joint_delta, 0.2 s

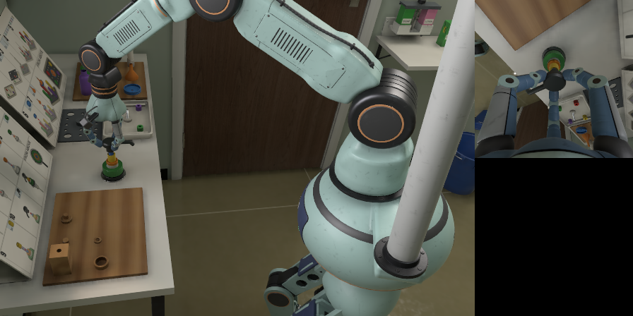R joints 8 53 73 1 47 26, 597 -86 117, 1 0 -100, 82 -57 1, 30, tips 0 -22 146, 20 12 146, -21 12 146. Torso joints 292. Base. Camera 142 754 835, 10 -77 -63, -97 -21 10

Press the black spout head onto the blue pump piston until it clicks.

R500511497500493499485t500528483i464480472m537480472
